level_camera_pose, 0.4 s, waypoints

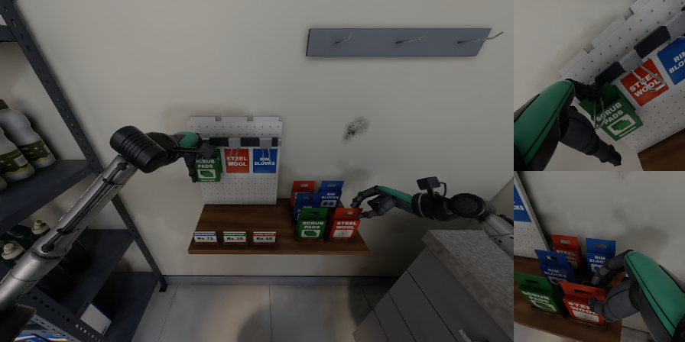R 308 387 385, -63 77 11, 7 -8 99, 20, tips 15 30 124, 23 65 125, 7 65 125, -10 40 66, -22 39 59. L -169 251 446, 2 89 46, -4 46 -89, 96, tips 15 9 124, 24 -102 126, 7 -102 125, -10 -40 66, -21 -39 60. Base. Head 0 22. Camera 515, 0 54 84, 100 0 0
R577597346437577511507492599020t500500500i500500500m500500500r500500500l500500500 L458563361502589546496546411096t500500500i500500500m500500500r500500500l500500500 B500500500 E500500

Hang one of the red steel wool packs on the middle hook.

R577597346437577511507492599014t500504500i500497500m500495500r500500499 Li500500499m500500501
